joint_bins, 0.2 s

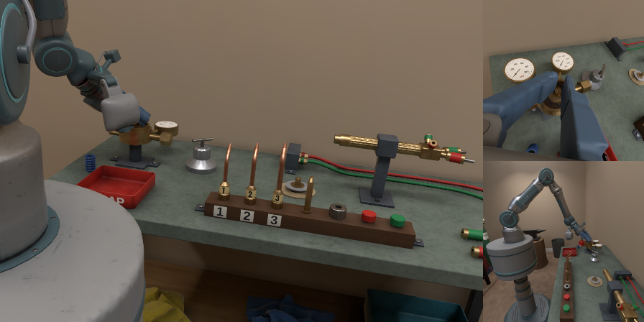R joints 1 43 116 -109 42 -25, 621 -171 109, 45 -64 -63, -82 -57 0, 12. Torso joints 247. Camera -398 -164 404, 91 -22 -36, -20 -98 9

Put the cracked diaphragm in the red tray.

128 128 129 128 128 128 21 128
